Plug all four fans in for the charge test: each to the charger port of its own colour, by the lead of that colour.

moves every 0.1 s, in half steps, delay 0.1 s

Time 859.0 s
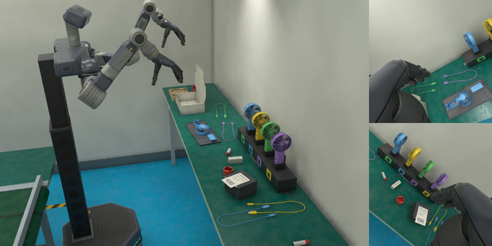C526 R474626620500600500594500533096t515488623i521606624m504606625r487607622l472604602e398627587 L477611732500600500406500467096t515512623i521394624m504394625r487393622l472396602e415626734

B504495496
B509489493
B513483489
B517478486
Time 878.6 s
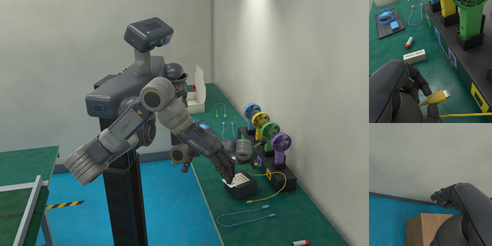C526 R509626438500600500596500474096t515488623i521606624m504606625r487607622l472604602e428627453 L574740620539592509521501402005t519468607i518440608m506455563r490457556l478458551e486711610

hold
L499502502
hold
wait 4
L512500505e507496481
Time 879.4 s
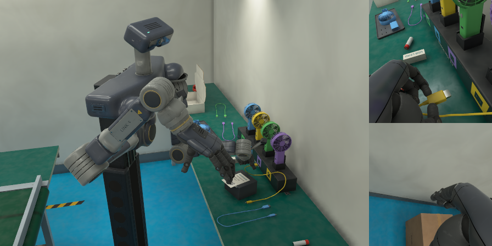C526 R509626438500600500596500474096t515488623i521606624m504606625r487607622l472604602e428627453 L574741620539592509521501402005t519468607i518440608m506455563r490457556l478458551e486711611

L525502507
L535508507501500504500
L540516509503498510500
L537526506503500510500
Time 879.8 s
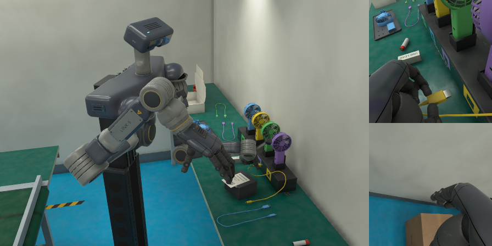C526 R509626438500600500596500474096t515488623i521606624m504606625r487607622l472604602e428627453 L581743621536593510521503402005t519468607i518440608m506455563r490457556l478458551e492709603

L529534506502500506500
L518542505t501492496i502509495
L509544504t500494497i501507496
L505540503
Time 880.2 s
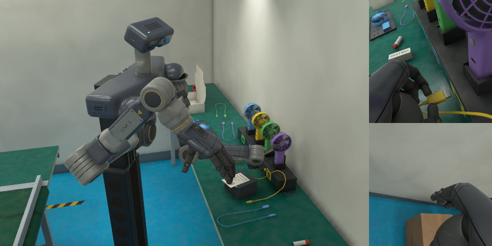C526 R509626438500600500596500474096t515488623i521606624m504606625r487607622l472604602e428627453 L586751622533594511521504402005t519468607i518440608m506455563r490457556l478458551e497707601

L503532503t500494497
L501522502
L499512502
L499506502
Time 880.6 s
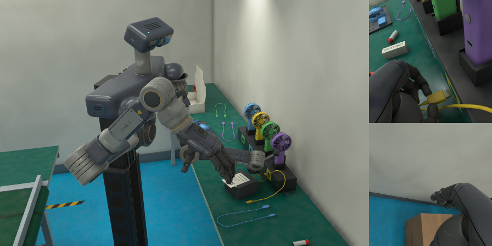C526 R509626438500600500596500474096t515488623i521606624m504606625r487607622l472604602e428627453 L586757622533594511521504402005t519468607i518440608m506455563r490457556l478458551e497707601

hold
hold
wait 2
L499498502501502502500
L499496502502502501500
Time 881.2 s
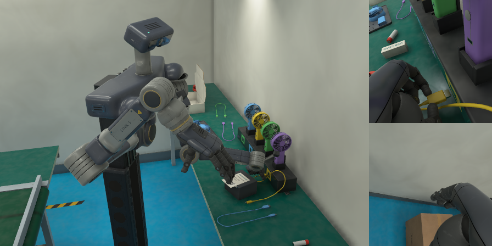C526 R509626438500600500596500474096t515488623i521606624m504606625r487607622l472604602e428627453 L586757622533594511521504402005t519468607i518440608m506455563r490457556l478458551e498707601

L501498502
L502500501
L505500503
L505498503
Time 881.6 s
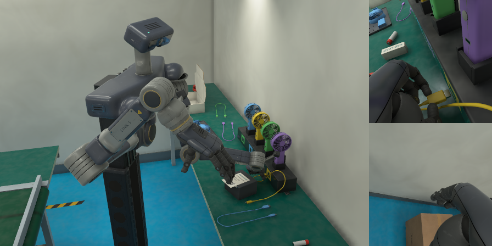C526 R509626438500600500596500474096t515488623i521606624m504606625r487607622l472604602e428627453 L587757622533594512520505402005t519468607i518440608m506455563r490457556l478458551e498707601

L505498503
L505500503
hold
Lt501493497i502509496
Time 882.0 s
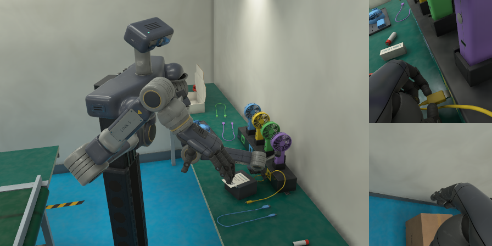C526 R509626438500600500596500474096t515488623i521606624m504606625r487607622l472604602e428627453 L588757622532594512520505402005t518468606i518440608m506455563r490457556l478458551e499707601

Lt501491496i502510495
Lt501490495i502512494
Lt501488494i502513493
Lt502487494i503514492
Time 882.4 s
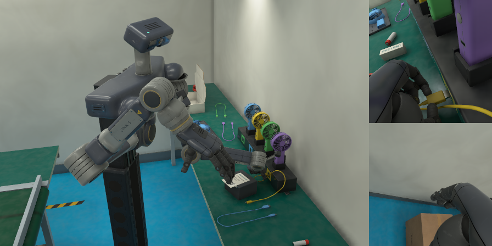C526 R509626438500600500596500474096t515488623i521606624m504606625r487607622l472604602e428627453 L588757622533594512520505402005t518467606i518440608m506455563r490457556l478458551e499707601

Lt502485492i503516490
Lt503478487i505522485
L501498502498500499500t503476485i503523483
L501498502496500499500t503475485i503524483
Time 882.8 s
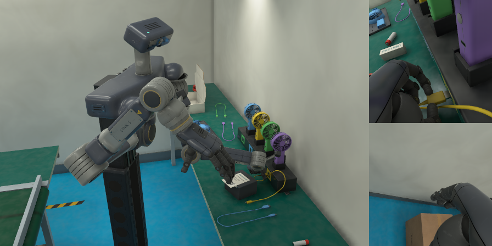C526 R509626438500600500596500474096t515488623i521606624m504606625r487607622l472604602e428627453 L588757622533594511520505402005t518467607i519440608m506455563r490457556l478458551e499707601

L499500502t504478487i504522485
Lt503482490i503518489m500499498r500499499l500499499
Lt502486493i502514492r500499498
Lt502488494i503512493m500499499r500500499
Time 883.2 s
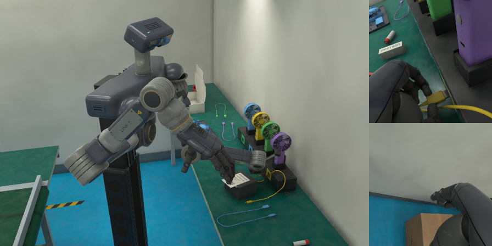C526 R509626438500600500596500473096t515488623i521606624m504606625r487607622l472604602e428627453 L588757622533594510520504402005t519468607i518440609m506455562r490456555l478458550e499707601

Lm500500501
L502500501
L506498500t501486492i500515490r500500501l500501501
L508498498t502483491i500518488
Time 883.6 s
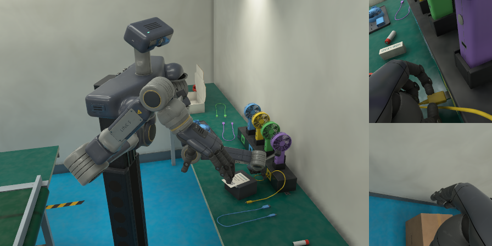C526 R509626439500600500596500474096t515488623i521606624m504606625r487607622l472604602e428627453 L588757623533594511521504402005t518467607i522440609m506454562r490457555l478457550e499707601

L510498497t503481489i501520486
L510498499t504478487i503521485l501500500
L511498503t504476485i505523484
L511498503t504475484i506524483
